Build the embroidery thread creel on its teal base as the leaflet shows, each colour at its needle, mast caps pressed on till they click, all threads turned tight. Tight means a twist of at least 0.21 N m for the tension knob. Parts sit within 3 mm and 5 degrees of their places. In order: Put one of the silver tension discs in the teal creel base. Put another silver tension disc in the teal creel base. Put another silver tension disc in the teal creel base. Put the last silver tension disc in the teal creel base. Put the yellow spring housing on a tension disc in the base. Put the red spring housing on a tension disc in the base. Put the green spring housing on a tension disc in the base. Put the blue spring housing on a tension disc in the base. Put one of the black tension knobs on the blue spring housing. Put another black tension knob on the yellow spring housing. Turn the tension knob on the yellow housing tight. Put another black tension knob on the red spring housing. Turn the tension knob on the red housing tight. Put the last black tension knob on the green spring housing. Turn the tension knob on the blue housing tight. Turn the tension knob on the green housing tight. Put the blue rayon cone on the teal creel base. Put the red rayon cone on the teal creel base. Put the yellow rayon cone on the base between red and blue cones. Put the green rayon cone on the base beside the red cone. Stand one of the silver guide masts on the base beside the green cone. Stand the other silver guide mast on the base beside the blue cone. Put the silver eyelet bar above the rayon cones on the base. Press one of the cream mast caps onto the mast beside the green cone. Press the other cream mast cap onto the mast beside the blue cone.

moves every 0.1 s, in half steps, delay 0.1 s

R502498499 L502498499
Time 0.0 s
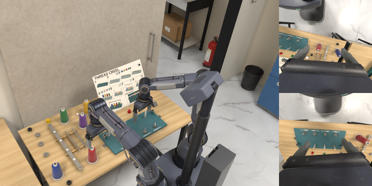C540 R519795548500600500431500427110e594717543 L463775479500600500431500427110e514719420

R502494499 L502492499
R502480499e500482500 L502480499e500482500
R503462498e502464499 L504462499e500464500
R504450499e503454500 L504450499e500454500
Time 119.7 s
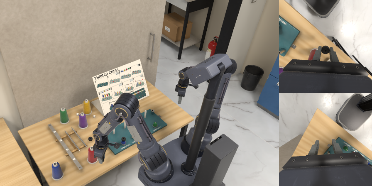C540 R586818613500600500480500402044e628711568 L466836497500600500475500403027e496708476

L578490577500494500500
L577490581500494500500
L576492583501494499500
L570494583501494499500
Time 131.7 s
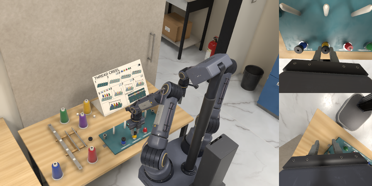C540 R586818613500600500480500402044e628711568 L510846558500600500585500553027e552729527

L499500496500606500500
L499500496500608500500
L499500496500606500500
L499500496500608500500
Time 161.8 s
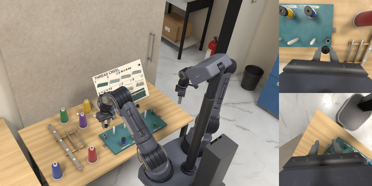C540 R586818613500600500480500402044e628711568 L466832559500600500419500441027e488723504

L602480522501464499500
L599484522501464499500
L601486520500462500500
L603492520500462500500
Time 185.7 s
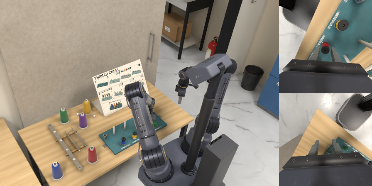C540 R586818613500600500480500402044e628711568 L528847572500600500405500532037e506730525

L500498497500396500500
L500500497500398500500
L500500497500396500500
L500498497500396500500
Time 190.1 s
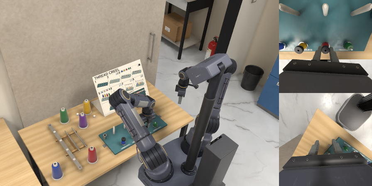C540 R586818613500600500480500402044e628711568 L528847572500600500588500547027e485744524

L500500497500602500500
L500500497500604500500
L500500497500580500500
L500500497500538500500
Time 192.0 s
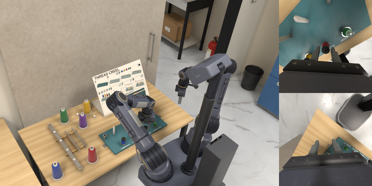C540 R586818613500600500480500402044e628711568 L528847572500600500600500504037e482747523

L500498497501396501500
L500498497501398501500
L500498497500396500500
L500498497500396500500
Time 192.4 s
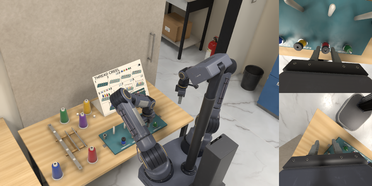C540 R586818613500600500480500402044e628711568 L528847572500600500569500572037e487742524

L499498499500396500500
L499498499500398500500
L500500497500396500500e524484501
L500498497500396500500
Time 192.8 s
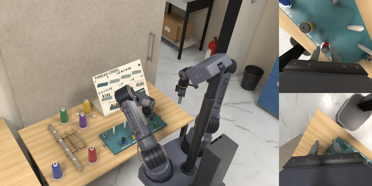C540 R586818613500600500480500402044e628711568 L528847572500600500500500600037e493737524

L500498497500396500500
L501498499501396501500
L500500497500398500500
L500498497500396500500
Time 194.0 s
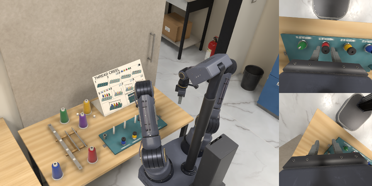C540 R586818613500600500480500402044e628711568 L528847572500600499426500433037e517726526

L500498497500398500500e534494503
L500498497501398501500
L497500497501398501500
L500498497500420500500
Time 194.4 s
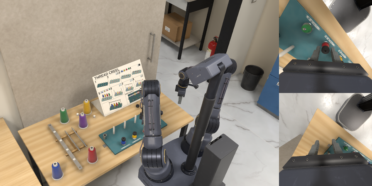C540 R586818613500600500480500402044e628711568 L528847572500600500493500400037e525725526

L500498497500460500500
hold
hold
L500500497500502500475
hold
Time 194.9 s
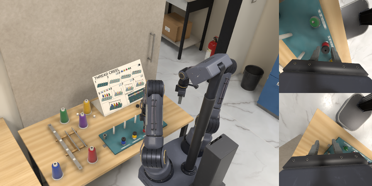C540 R586818613500600500480500402044e628711568 L528847572500600500520500402037e530725526

hold
hold
hold
hold
L500498497500522500500
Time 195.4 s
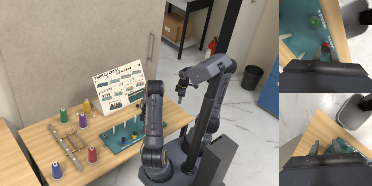C540 R586818613500600500480500402044e628711568 L528847572500600500519500402027e530725526

L500498497500562500500
L500498497500592500500
L500498497500602500500
L500498497500604500500
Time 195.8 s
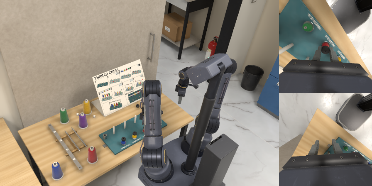C540 R586818613500600500480500402044e628711568 L528847572500600500480500402027e525725526

L500498497500602500500
L500498497499602499500
L500498497499604499500
L500498497500604500500
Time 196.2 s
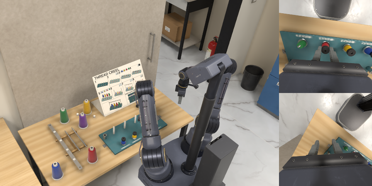C540 R586818613500600500480500402044e628711568 L528847572500600500418500443027e516726526

L500498497500604500500e452516498
L500498497500602500500
L500498497500604500500
L500498497500602500500
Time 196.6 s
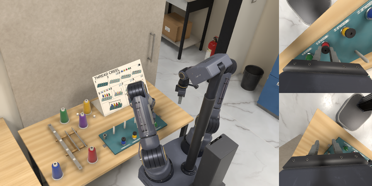C540 R586818613500600500480500402044e628711568 L528847572500600500401500517027e507729525

L500498497500602500500
L500498497500602500500
L500498497500604500500
L500498497500602500500
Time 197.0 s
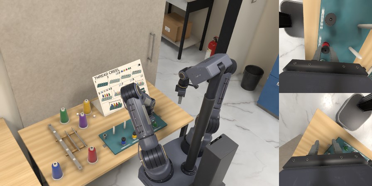C540 R586818613500600500480500402044e628711568 L528847572500600500441500580027e499733525

L500498497500602500500
L500498497500604500500
L500498497500602500500
L500498497500602500500
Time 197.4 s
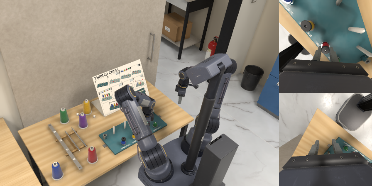C540 R586818613500600500480500402044e628711568 L528847572500600500513500599027e492738524

L500498497500602500500
L500498497500602500500e469530497
L500498497500604500500
L500498497500606500500
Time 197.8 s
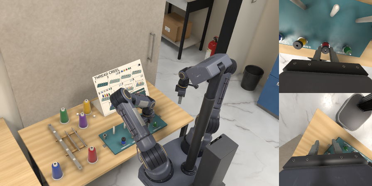C540 R586818613500600500480500402044e628711568 L528847572500600500577500564027e486743524

L500498497500604500500
L500498497500606500500
L500498497500606500500
L499498499500584500500
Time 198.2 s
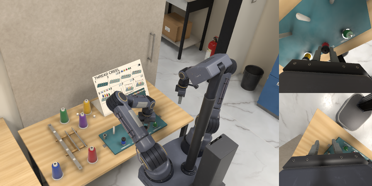C540 R586818613500600500480500402044e628711568 L528847572500600500600500493027e482748523

L500498497500542500500
L500498497500514500500
hold
hold
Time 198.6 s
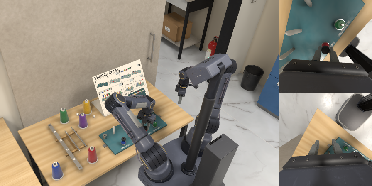C540 R586818613500600500480500402044e628711568 L528847572500600500590500457027e480750523

L500498497500502500516
hold
hold
hold
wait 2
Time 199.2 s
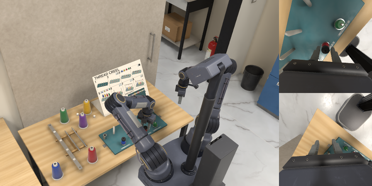C540 R586818613500600500480500402044e628711568 L528847572500600500590500456043e480750523

hold
hold
R483488503500502500500 L500476497501496499500
R461480512500502500511 L496452496501486499500
R432484520500504500500 L486436486500460500500e495460468
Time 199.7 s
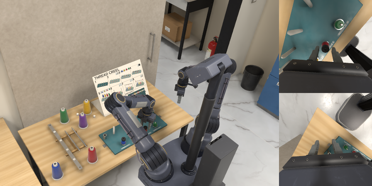C540 R584817614500600500480500402044e628711568 L528844572501600500591500458043e480749522

R414494528500506500500 L474434478499434501500e493452456
R407504529500506500500 L462440468500422500500
R403512531501506501500 L452448458500418500500
R404516529503506500500 L446458452500418500500
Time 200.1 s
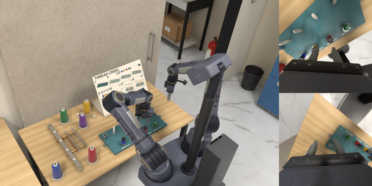C540 R566817620500600499476499403055e620716578 L521831567500600501600500505043e479738513

R403520531501506501500 L442464448500416500500
R406522531501506501500 L440470447500418500500
R408526531500506500500 L442474448499420499500
R408532531500506500500 L439476448499418499500
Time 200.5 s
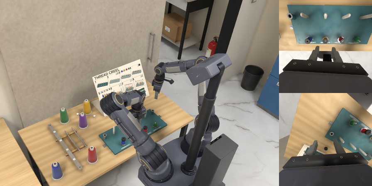C540 R545821627500600500472500404055e605725588 L509824557500600501579499562043e478727497

R408538531501506501500 L437478447499416501500
R413542529501506501500 L439480445499418501500
R420550528501506501500 L439482445500418500500
R428562525501506501500 L437484447500418500500
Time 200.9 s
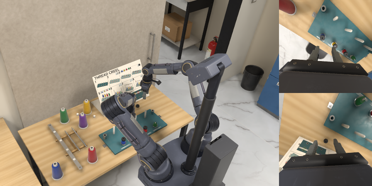C540 R524832635500600499467499406055e584741596 L494819544500600501521500598043e482718479

R441570520501506501500 L437486447500420500500
R463566514 L440488447500420500500
R483556506501502501500 L439488445497418500500
R496530501 L439488445497420500500
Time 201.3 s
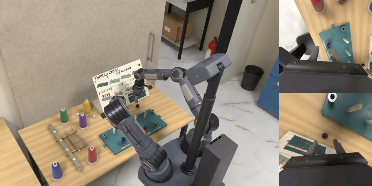C540 R515844638500600499464499407055e575753598 L482817534500600501468499595043e486714470

L436490445500418500500
L440494447501420501500
L440496447499420501500
L437500447499418501500
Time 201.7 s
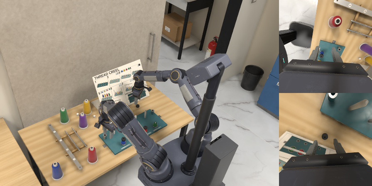C540 R514847638500600500464500407055e574755599 L468815523500600500420500559043e490711463

L440504450500422500500
L454512458500436500500
L469516469500452500500
L484512485500472500500
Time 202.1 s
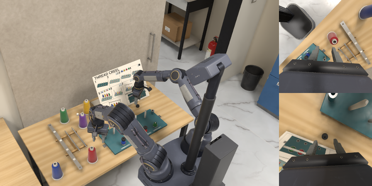C540 R514847638500600500464500407055e574755599 L457817513500600500401500510043e491711461

hold
hold
hold
hold
hold
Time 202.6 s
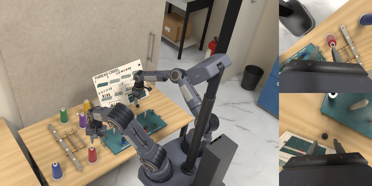C540 R514847638500600500464500407055e574755599 L455818512500600500400500502043e490711461

R503498500 L504498501
hold
hold
hold
R506516500
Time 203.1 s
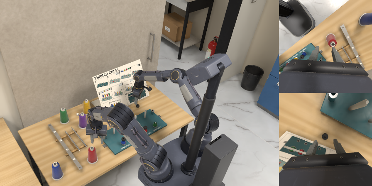C540 R514847638500600500464500407055e574755599 L456818513500600500400500503043e490711461

R507532501503502500500
R507542499
R504540499
R506538500
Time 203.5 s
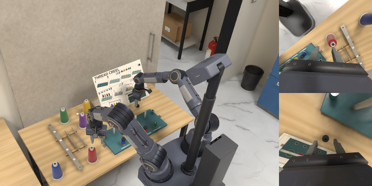C540 R515853638500600501463501407055e573757599 L456818513500600500400500503043e490711461

R503532500500500500500
R501518499
R501506499
hold
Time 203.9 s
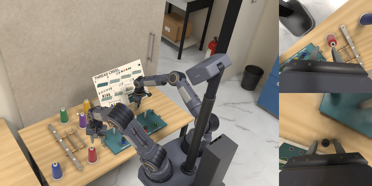C540 R515860638500600500463500407055e572762600 L456818513500600500400500503043e490711461

hold
R501498499500500500460
R500498500500500500460
R501498499500500500460
R501498499
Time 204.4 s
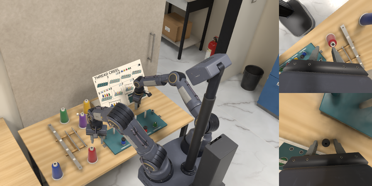C540 R515860638500600501463501407052e572762600 L456818513500600500400500503043e490711461

R501498499500500500467
hold
hold
hold
R501494499
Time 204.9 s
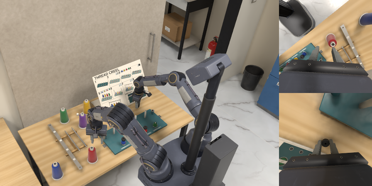C540 R515860638501600500463501407026e572762600 L456818513500600500400500503043e490711461

R501474499500498500500e510492501
R504448496500492500500
R511426489500480500500
R514414477500470500500
